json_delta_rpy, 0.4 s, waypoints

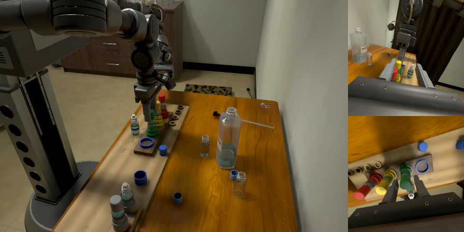R 483 -50 111, 0 0 -100, 0 -100 0, 41. L 445 95 159, 17 -99 0, -99 -17 0, 52. Base. Camera 794 -728 590, -26 79 -55, 95 31 -2

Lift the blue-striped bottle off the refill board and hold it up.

{"right": {"position": {"x": -0.5, "y": 0.0, "z": 3.5}, "grip": 0.37}, "left": {"position": {"x": 0.1, "y": -0.1, "z": 0.0}}}
